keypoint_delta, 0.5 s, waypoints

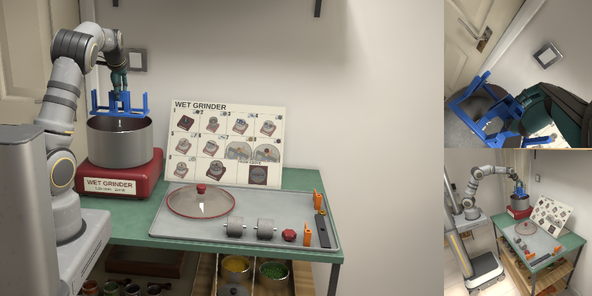R -319 382 1411, 0 100 -1, 9 1 100, 23, tips 13 21 104, 20 56 105, 5 56 105. Base. Camera 1506, 2 37 93, 100 -4 0

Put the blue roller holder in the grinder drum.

R494518504504500517502500487t502519494i498489497m500491496 B500500500
